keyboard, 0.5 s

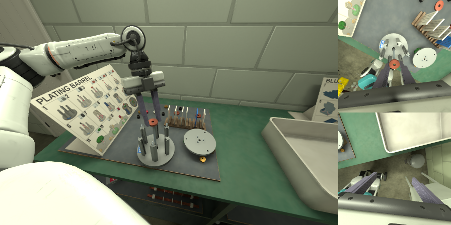R 462 201 -7, 0 100 0, 85 0 -53, 128. L -62 285 318, 14 97 -22, 84 0 54, 37. Head 32 38. Camera 490, 0 62 79, 100 0 0

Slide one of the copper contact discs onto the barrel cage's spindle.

L> f20 x8
